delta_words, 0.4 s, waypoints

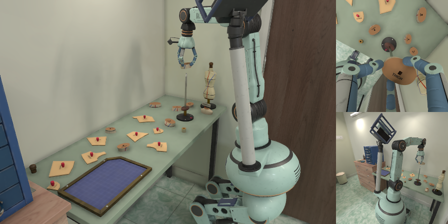R 95 291 1395, -4 100 9, 45 -6 89, 48, tips 0 -28 145, 31 15 146, -31 14 146. Base. Camera 631, 0 39 92, 100 0 0

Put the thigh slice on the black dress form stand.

R right 2 down 20 near 8 tipnear 1 ccw 3 close 15t500504498i488496496m510496497 B500500500
